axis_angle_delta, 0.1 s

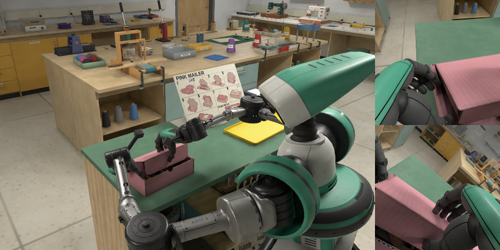R 545 25 119, 29 -8 -95, 93 -21 30, 43, tips 15 16 125, 21 73 125, 4 75 125, -13 74 122, -27 76 109. L 591 139 84, -11 -57 -81, -99 15 3, 52, tips 16 -14 124, 21 -81 126, 4 -81 125, -12 -81 121, -27 -84 110. Base. Camera -132 835 734, 52 -74 -43, -82 -58 0

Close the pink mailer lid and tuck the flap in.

right position: 0.2 0.0 -1.0; rotation: -0.03 -0.80 -0.60 0.2; gripper: 2.8; thumb: 0.1 1.3 -0.2; index: 0.0 -0.1 0.1; middle: 0.0 -0.3 0.0; little: 0.0 0.0 0.0
left position: 0.1 0.0 -1.6; rotation: 0.68 -0.73 -0.03 0.6; gripper: 5.3; thumb: -1.7 0.1 -0.1; index: 0.1 0.1 -0.1; middle: 0.0 0.1 0.0; ring: 0.0 -0.1 0.0
base: 0.0 0.0 0.0
